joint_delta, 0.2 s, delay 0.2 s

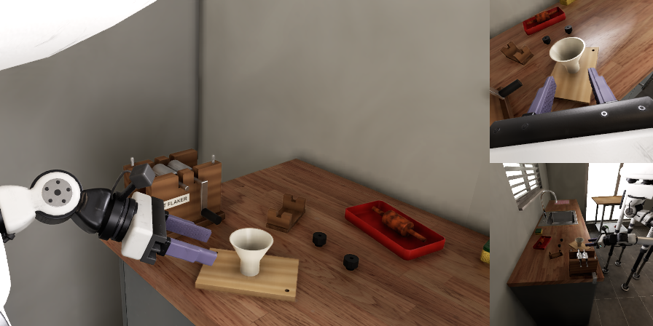R joints -91 77 95 130 68 36 40, 668 -26 874, 44 -80 -41, -88 -48 -1, 52. Torso joints 550. Base. Camera 102 -248 1261, 89 26 -38, 30 -95 5

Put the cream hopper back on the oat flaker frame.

R572505543476565434454500 B500500500
